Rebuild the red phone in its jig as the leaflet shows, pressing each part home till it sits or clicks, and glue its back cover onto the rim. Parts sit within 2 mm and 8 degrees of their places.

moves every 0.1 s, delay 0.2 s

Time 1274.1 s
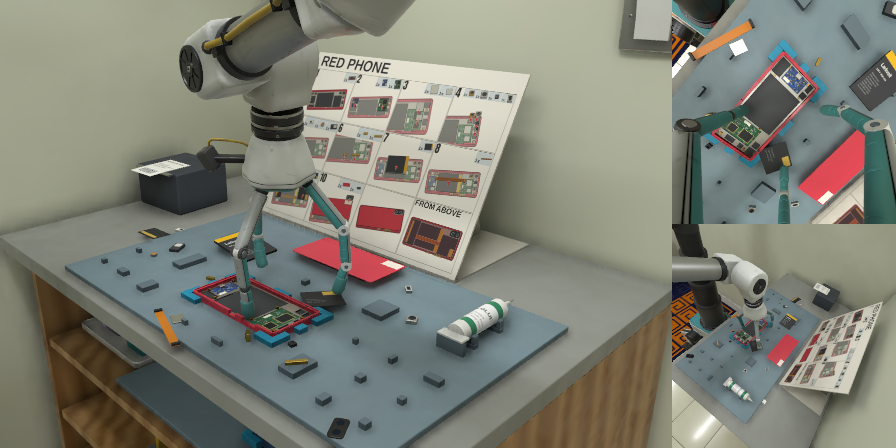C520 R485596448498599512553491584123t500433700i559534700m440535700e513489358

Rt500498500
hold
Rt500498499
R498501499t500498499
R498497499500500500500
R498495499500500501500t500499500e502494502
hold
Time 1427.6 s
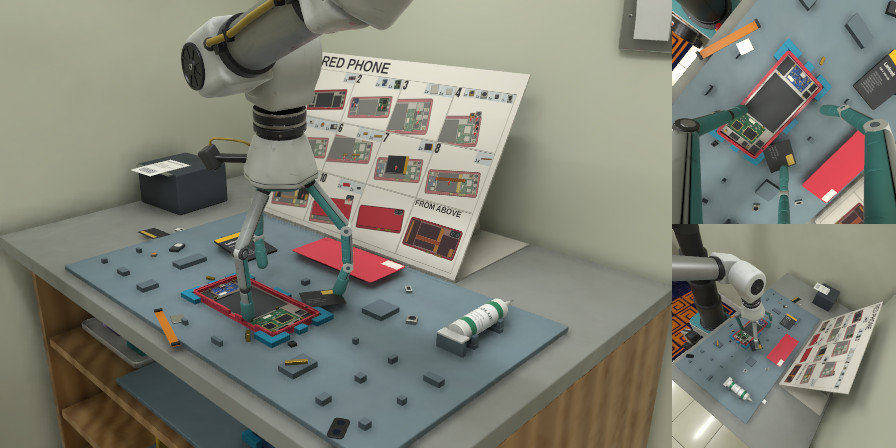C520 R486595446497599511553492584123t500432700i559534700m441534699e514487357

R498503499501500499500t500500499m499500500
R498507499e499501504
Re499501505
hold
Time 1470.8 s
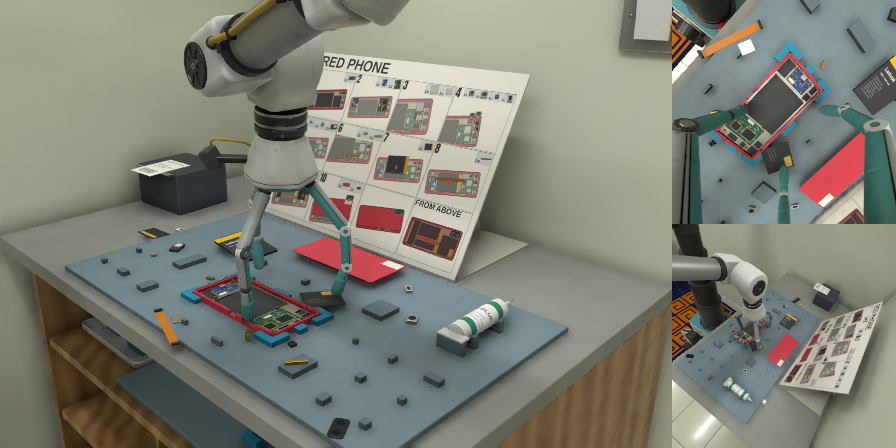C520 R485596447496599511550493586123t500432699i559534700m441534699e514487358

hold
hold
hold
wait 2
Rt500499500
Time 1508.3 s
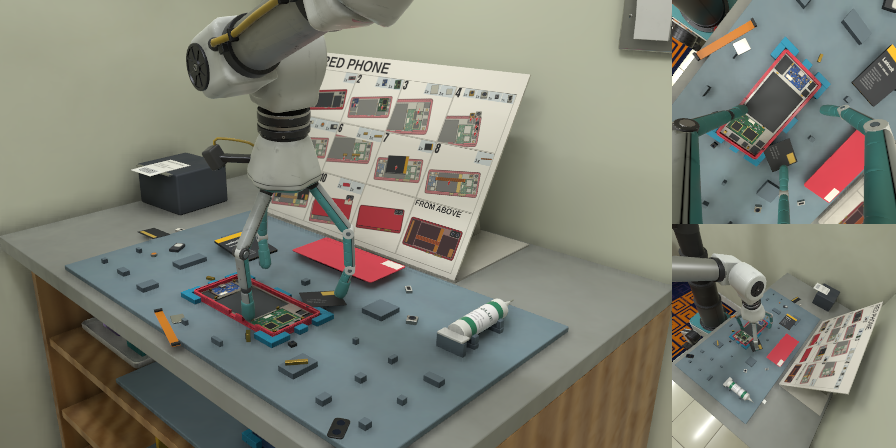C520 R487595446497599511556492582124t500431699i559534700m441534700e514487357

Rt500500501
Rm499500500
hold
hold
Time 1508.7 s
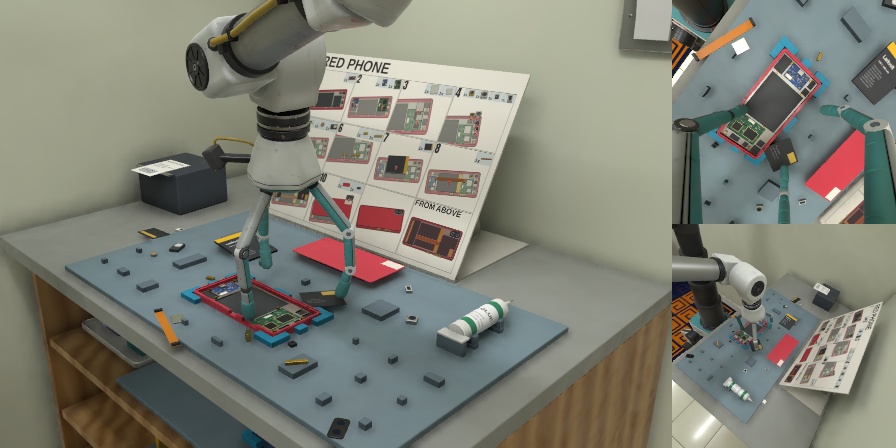C520 R487595446497599511557493582123t500432700i559534700m441535699e514487357

Rm499499500
hold
hold
hold
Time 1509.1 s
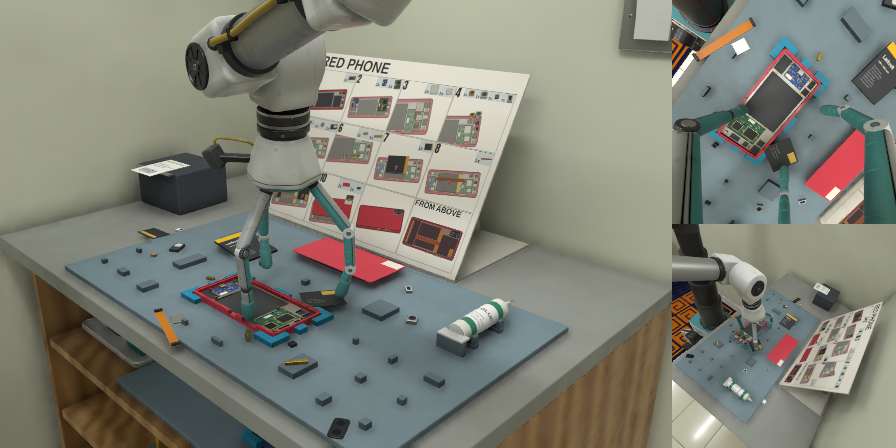C520 R487595446497599511557493582123t500432700i559534700m441535699e514487357

hold
R500506497t500500499m498499501
hold
hold
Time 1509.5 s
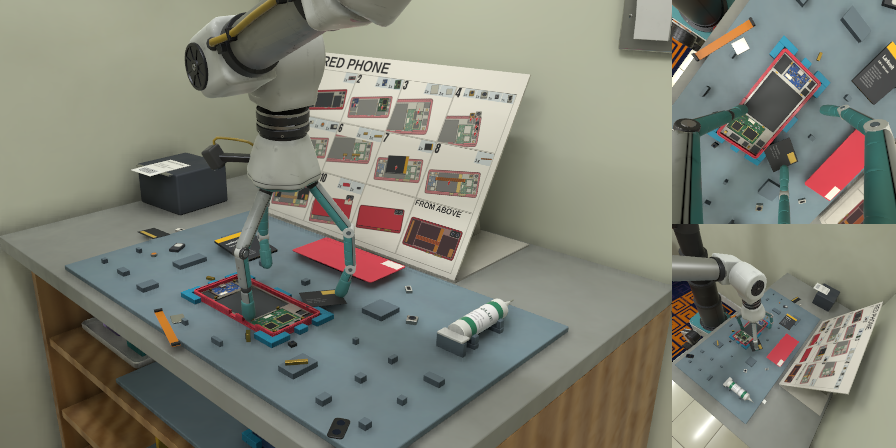C520 R487595446497599511557492582124t500431700i559534700m441534699e514487357

hold
Rt500501501
hold
hold
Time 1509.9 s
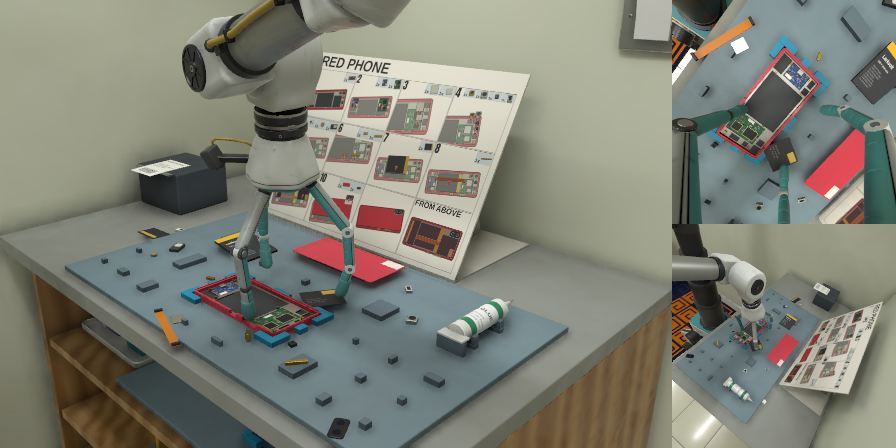C520 R487595446498599512557491582124t500431699i559534700m441534700e514487357

R500503497500498501500
R499498498501496500500m497500500
R498495498501496500500
hold
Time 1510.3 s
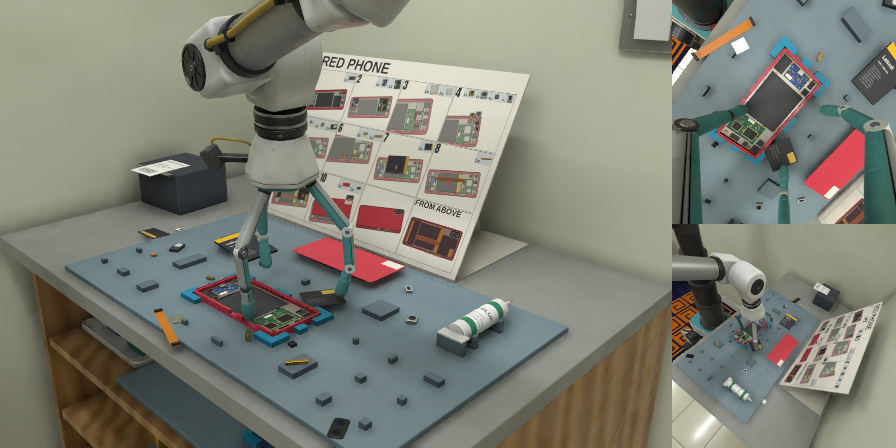C520 R487595446498599511556492582124t500432699i559534700m441534700e514487357

Rm501500500
R498499500500499500500m502500500
R498502501
R498507501
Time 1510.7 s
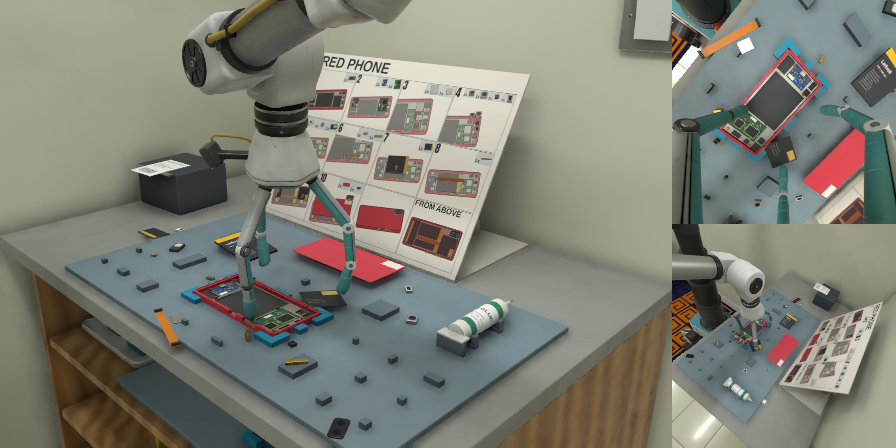C520 R487594446498599512554491584124t500432700i559534700m439534700e514486356

R499510500500501501500
R500509498500503501500
R500509498500504500500
hold
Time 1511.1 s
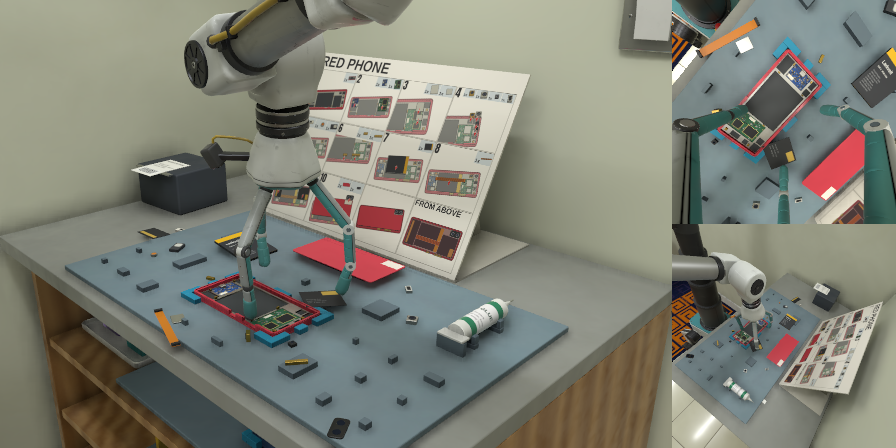C520 R487595446497599511554492584124t500432699i559534700m440534700e514486357

R499508498501502499500t500500501
hold
R498507498
Rt500499501
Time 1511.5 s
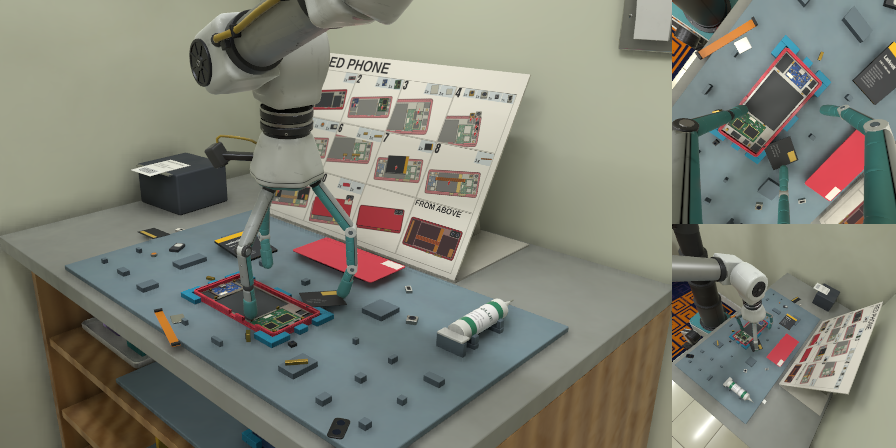C520 R487595446496599510556494583124t500432699i559534700m440534700e514487357

hold
hold
hold
hold
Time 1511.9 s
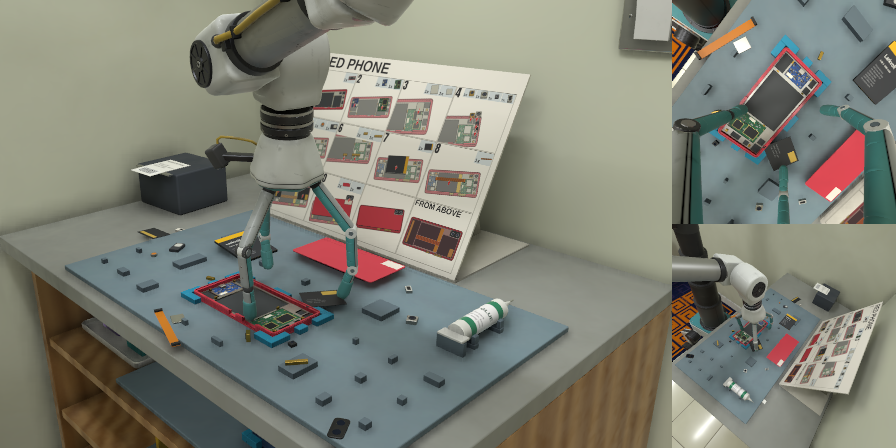C520 R487595446496599510556494582125t500431700i559534700m440534699e514487357

hold
Rm503500501
hold
hold
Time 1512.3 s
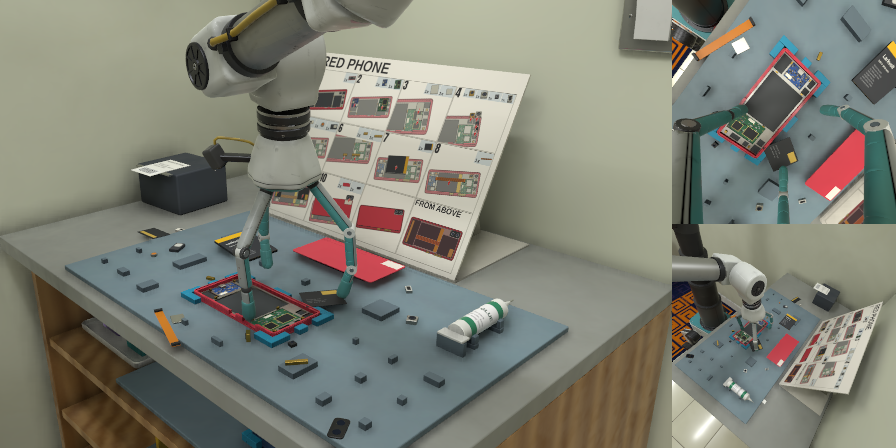C520 R487595446497599511557493582125t500431700i559534700m439534699e514487357

hold
Rt500501500m504501501
hold
Rt500501499
Rm504500501
Rm504500501
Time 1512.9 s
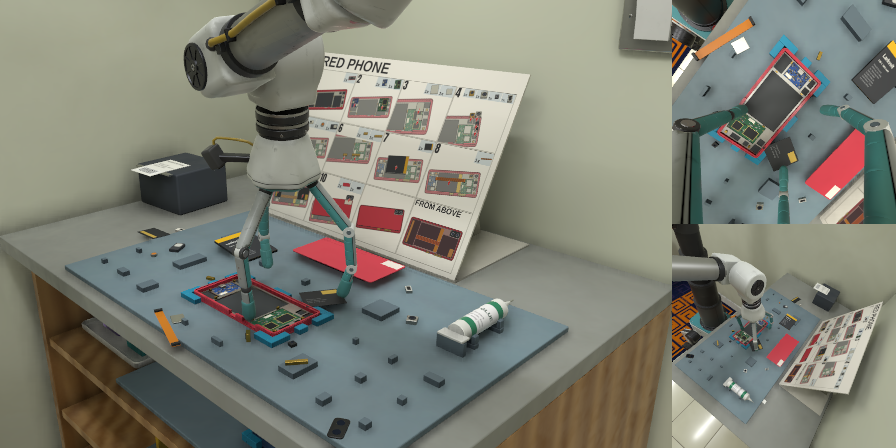C520 R487595446498599511557492582125t500431700i559534700m440534699e514487357

Rm504500501
Rt500501501
hold
Rm505500501
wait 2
R498501499501497500500
R497496499501495500500
R497495499t500501501
R498496499501497500500m499500500
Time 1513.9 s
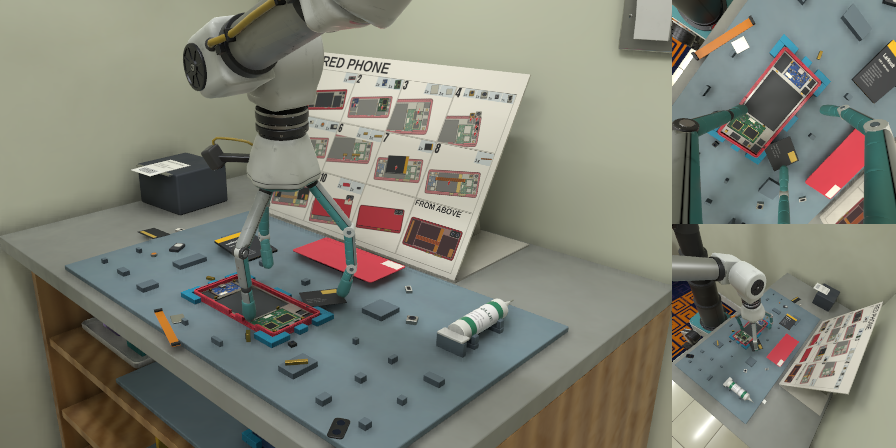C520 R487595446498599511557492582124t500431699i559534700m441535699e514487357

Rm497500499
R497501500
R498505500m498500500
R498509500500500501500t500499499
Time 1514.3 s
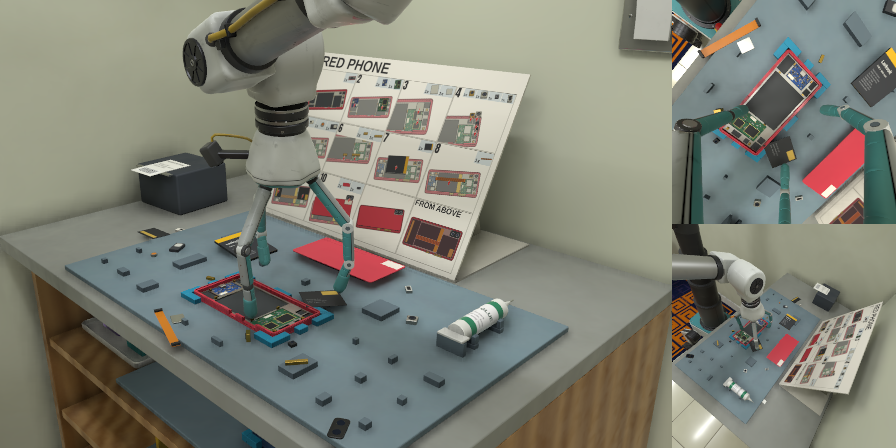C520 R487594446498599512554491584122t500432700i559534700m443534700e514486356

R500509499500502501500
R501508498500504500500
hold
R501506497500502499500
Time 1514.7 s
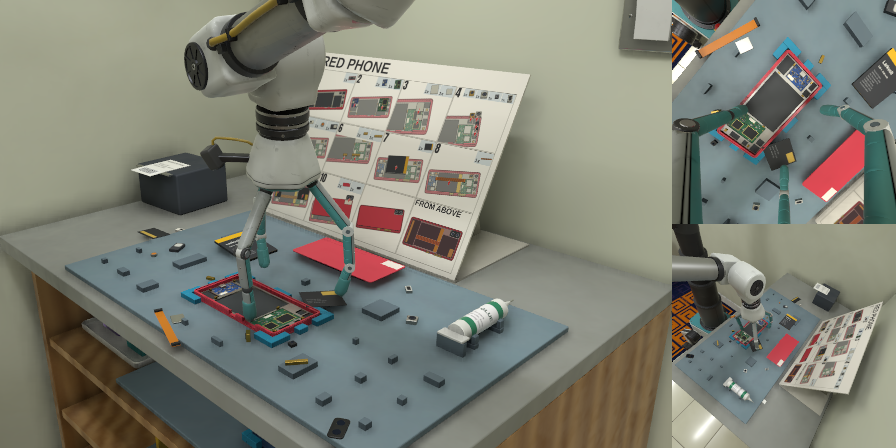C520 R486595446497599512554492584124t500432699i559534700m441535700e514487356

Rm499499500
Rt500500501
hold
R500505497m499498500
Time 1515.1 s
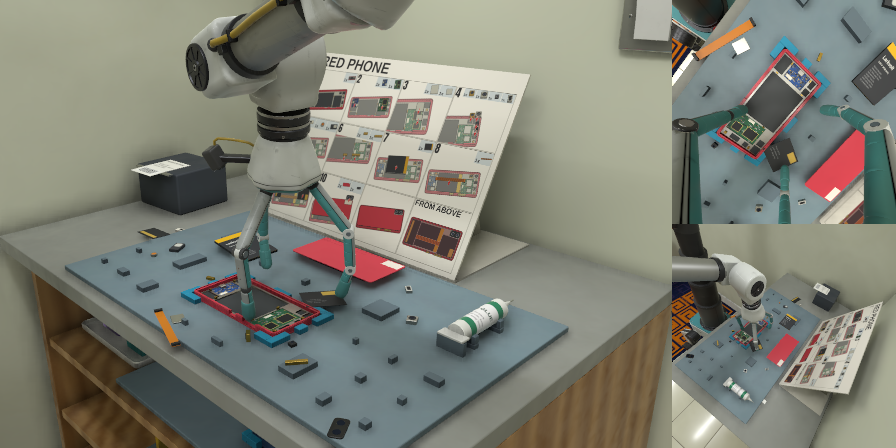C520 R487596446497599511557492582124t500432699i559534700m442535700e514487357

hold
hold
Rm498497500
hold
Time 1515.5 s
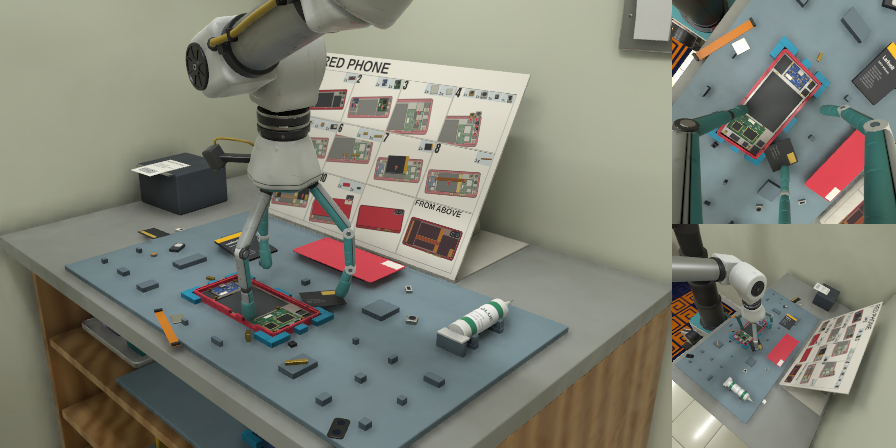C520 R487595446497599511557493582124t500432699i559534700m441535699e514487357

hold
hold
Rm498497501
hold
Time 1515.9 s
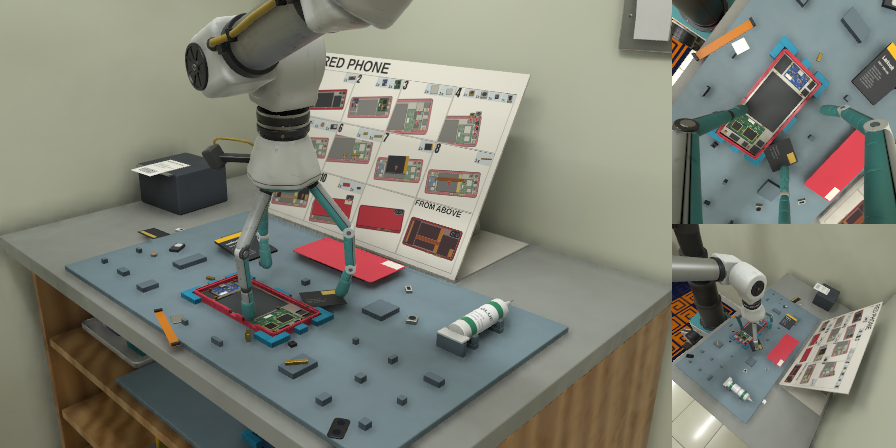C520 R487595446497599511556492582124t500431700i559534700m441535699e514487357

hold
Rm498497501
hold
hold
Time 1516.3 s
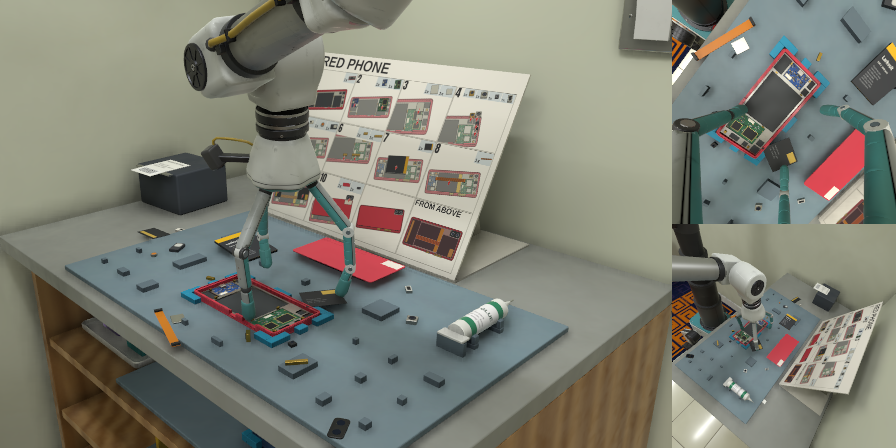C520 R487595446498599512556492582124t500431700i559534700m441535699e514487357

Rm497497500
R500506497
R499501497500498500500t500502500m497496500
R498496498500496500500e502494501
R498495498501496500500e502493501
Rm500500501
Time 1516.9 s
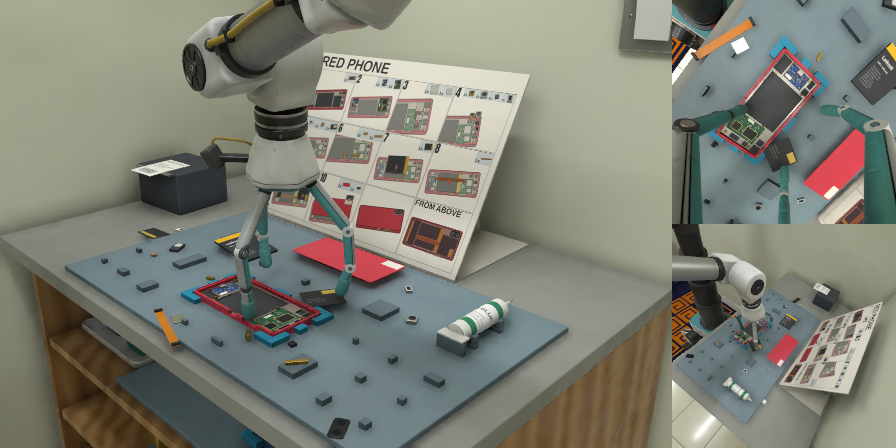C520 R487595446498599512556492582124t500431700i559534700m441534699e514487357

Rm502503500
R498500500t500499500
R499505500
R499509500499500500500
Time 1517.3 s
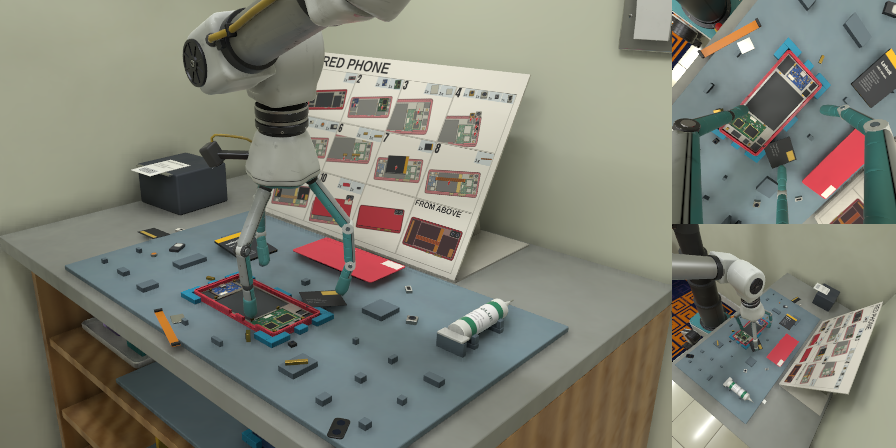C520 R487594446498599512553491584123t500433700i559534700m439532700e515486356

R500509499499502501500
R500507499500504500500
R501506498500504500500
hold
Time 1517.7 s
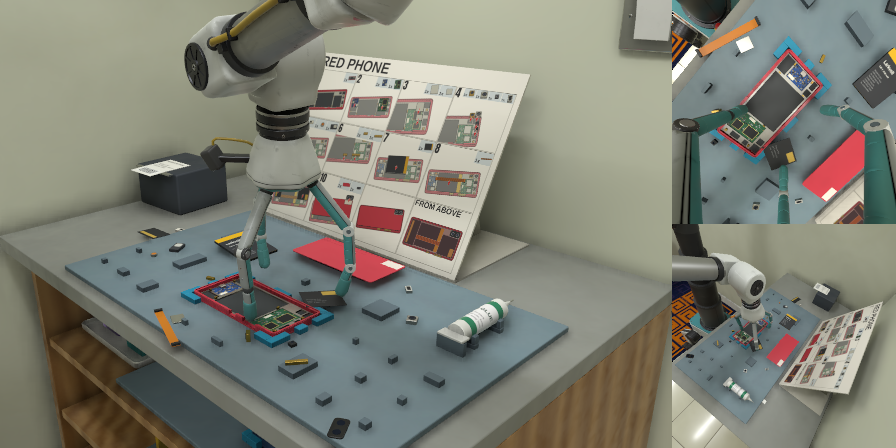C520 R487595446497599511553492584124t500432699i559534700m440534700e514486357

hold
R500505498
R500505498501500499500
hold
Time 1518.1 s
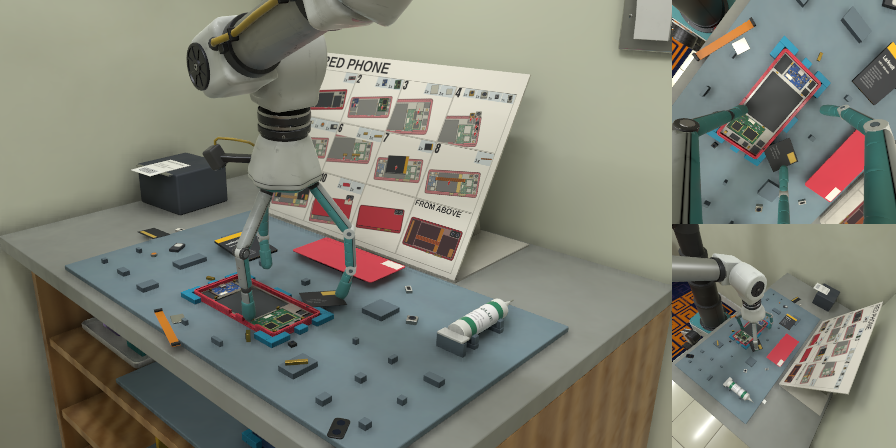C520 R487595446497599511557493582124t500432699i559534700m440534699e514487357

hold
Rm501500501
hold
hold
Rt500501501m501501500
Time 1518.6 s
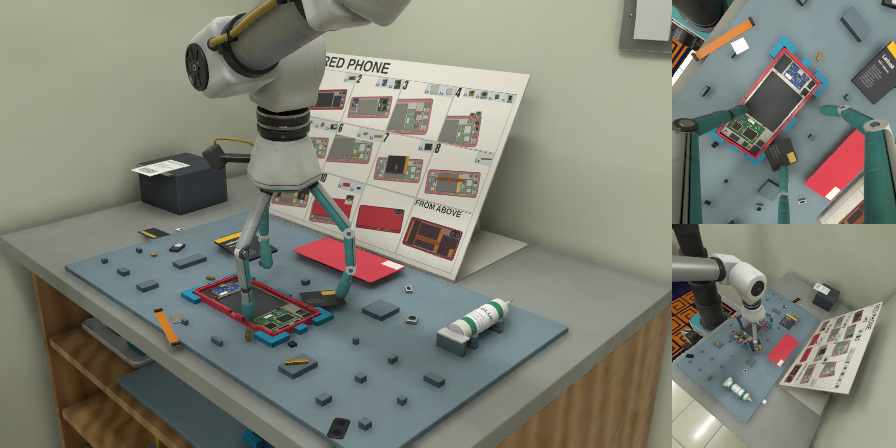C520 R487595446497599511557492582124t500431699i559534700m441534699e514487357

hold
R500506497
hold
hold
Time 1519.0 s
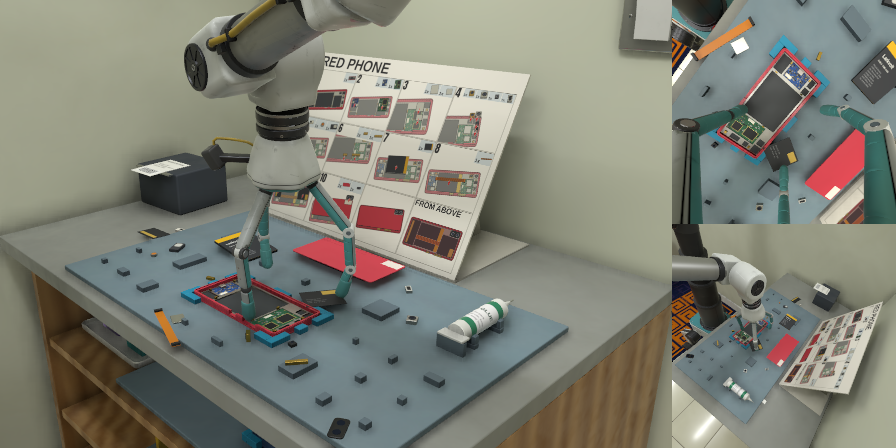C520 R487595446498599511557492582124t500431700i559534700m441534699e514487357

hold
hold
Rm500501501
Rt500501500
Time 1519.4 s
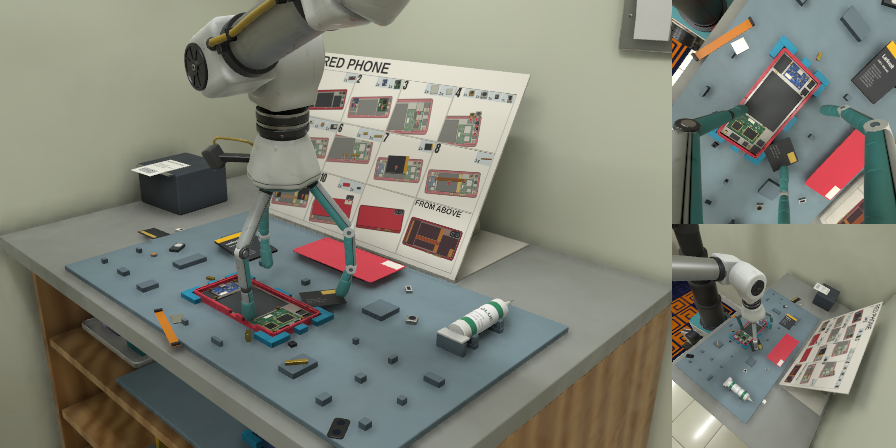C520 R487595446498599511557492582124t500431700i559534700m441534699e514487357

hold
hold
R499501498501497500500
R498496498501495500500
R498495499501495500500t500501500m500500501
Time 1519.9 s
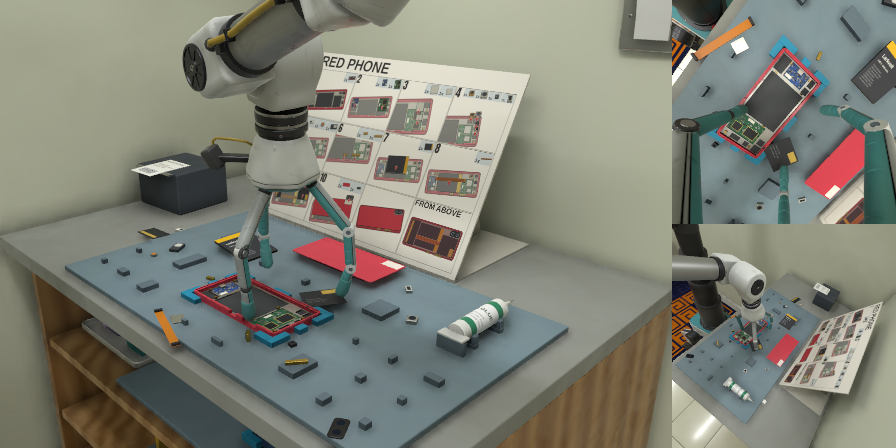C520 R487595446498599511557492582124t500431700i559534700m441534699e514487357

hold
Rm500499500
R498500500
R498505500t500499500
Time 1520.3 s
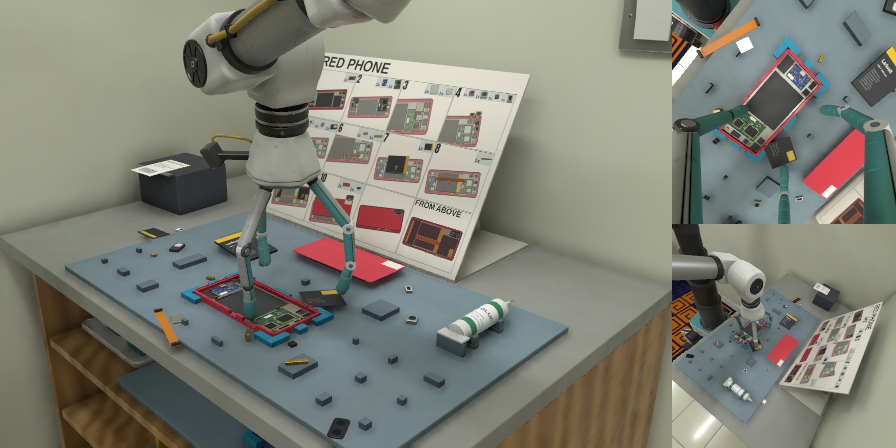C520 R487594446498599512554491584124t500432700i559534700m441535700e514486356

R499509500
R499510499499502501500
R500509498499504501500
R500509498500504500500
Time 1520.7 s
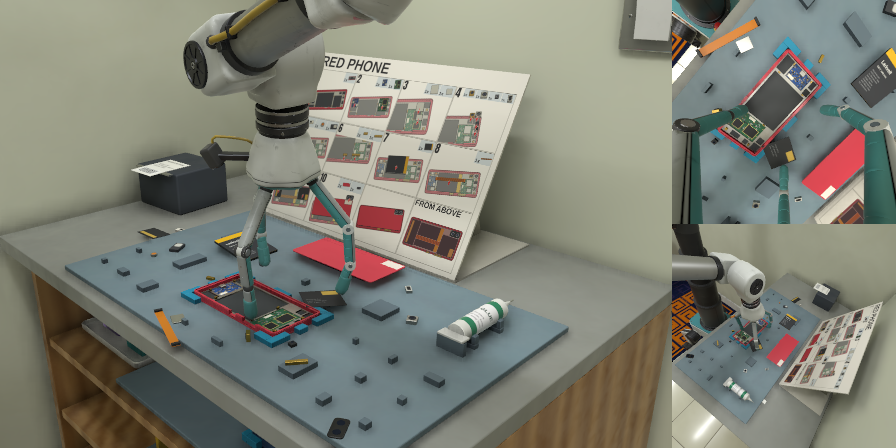C520 R487594446498599512553491584124t500432699i559534700m441534700e514486356

hold
R498507498
hold
hold
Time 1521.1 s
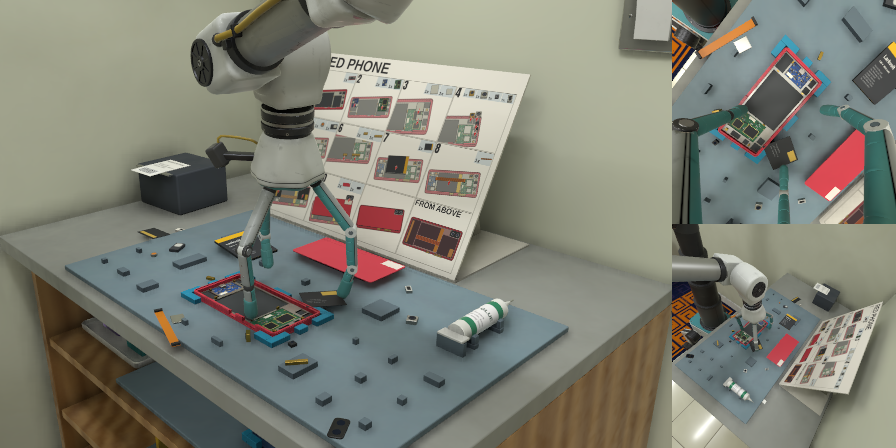C520 R487595446496599510556494583124t500432699i559534700m441534700e514486357

hold
Rt500500501
hold
Rm500500499
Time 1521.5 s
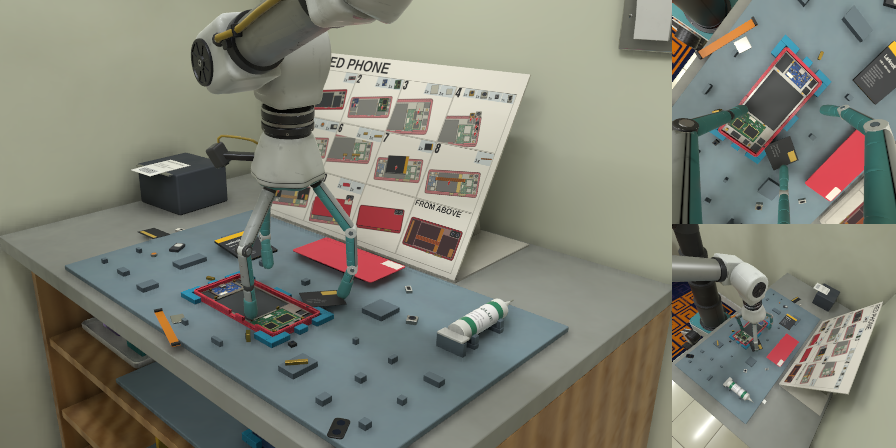C520 R487595446496599510556494583124t500432699i559534700m441534700e514486358

hold
Rt500499501
hold
hold
